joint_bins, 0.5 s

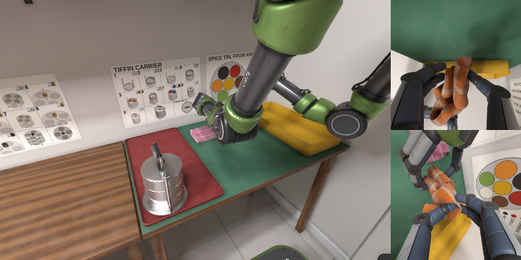R joints -22 9 106 -5 -109 30, 593 -85 198, 73 -13 -67, 66 -12 75, 0, tips 0 -6 143, 12 7 144, -12 8 145. L joints -10 23 64 56 -54 170, 611 -50 116, -23 -73 -64, 95 -31 0, 35, tips 0 26 146, 12 -26 147, -12 -26 147. Torso joints 687. Base. Camera -114 466 570, 80 -33 -50, -40 -92 -4

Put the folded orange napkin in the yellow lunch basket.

128 128 128 128 128 128 0 128 128 128 128 128 128 128 128 128 128 128 128 128 128 128 36 128 122 128 128 134 128 128 134 128 128 128 128 128
